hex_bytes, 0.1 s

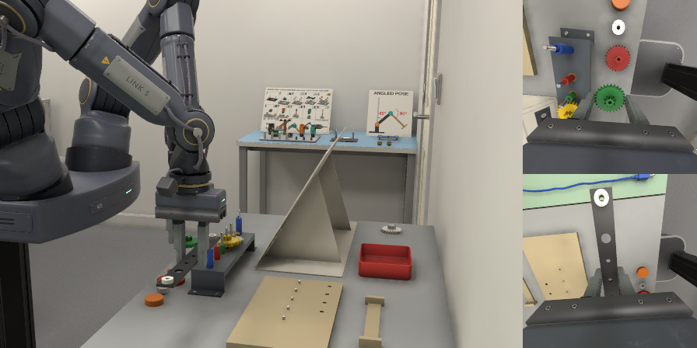R -117 356 984, 0 100 0, -97 0 23, 27. L -156 402 1235, 0 100 0, -97 0 23, 56. Base. Camera 1257, 0 21 98, 100 -1 0

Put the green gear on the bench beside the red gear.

804801801800800800FFE7FE8128CE800800800926800800800
